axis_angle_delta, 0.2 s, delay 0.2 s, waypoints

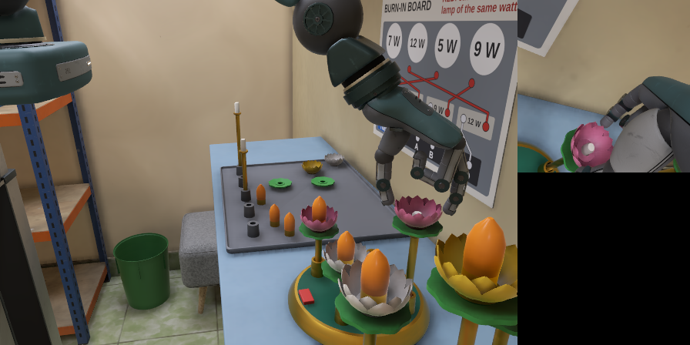R 617 -335 985, 0 0 -100, 84 -53 0, 35, tips 15 13 124, 15 82 126, 6 45 62. Base. Camera 371 -736 1193, 12 92 -36, 99 -15 -3

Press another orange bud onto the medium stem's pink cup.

position: -3.2 10.9 -0.5; rotation: -0.03 -0.05 1.00 7.4; gripper: 3.9; thumb: 0.0 -0.3 0.0; index: 0.0 0.2 0.0; middle: 0.0 -0.1 1.1
base: 0.1 0.0 0.1
